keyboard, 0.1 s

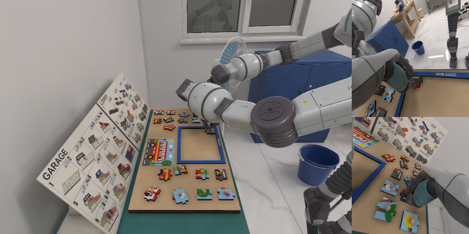R 105 602 1116, -3 100 1, -99 -3 14, 0, tips 22 46 153, 33 65 155, 9 68 154. L 159 594 939, 5 100 1, -85 4 -52, 18, tips 21 -39 153, 34 -77 154, 9 -77 154. Base. Camera 1451, -2 50 87, 100 3 0

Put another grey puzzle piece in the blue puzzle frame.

R> x1 L> r9 s6 q1 x1
